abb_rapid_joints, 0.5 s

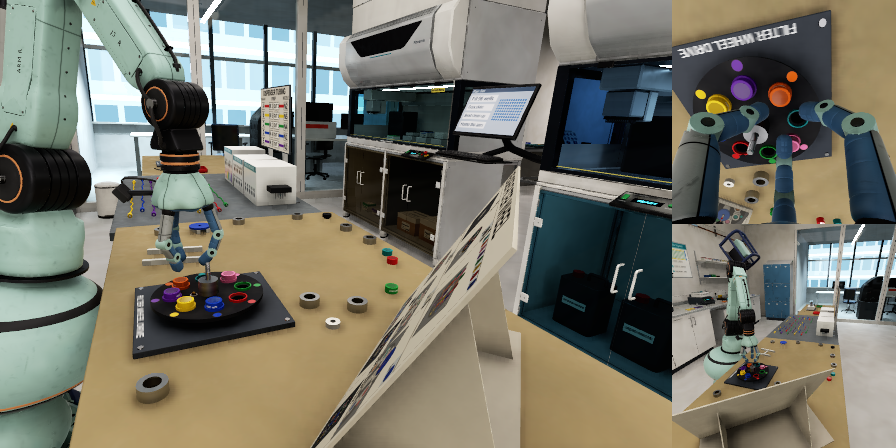R joints 58 -6 140 12 41 -101, 135 -235 80, 0 -1 -100, 83 56 0, 35, tips 0 -26 147, 22 13 147, -22 13 147. Torso joints 232. Base. Camera -86 -878 328, 63 73 -27, 76 -65 4
MoveAbsJ [58.2,-5.9,140.0,12.2,40.9,-101.3], vmax, fine, tool0;
g_MoveTo 35.0;
Set_thumb [0.0,-25.5,146.9];
Set_index [22.4,12.6,146.6];
Set_middle [-21.7,12.9,146.8];
Set_torso [232.1];
Set_base [0.0,0.0,0.0];

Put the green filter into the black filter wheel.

MoveAbsJ [48.5,1.8,124.6,9.8,47.1,-86.7], vmax, fine, tool0;
g_MoveTo 37.2;
Set_thumb [0.0,-26.4,146.9];
Set_index [23.5,13.4,146.6];
Set_middle [-22.8,13.7,146.8];
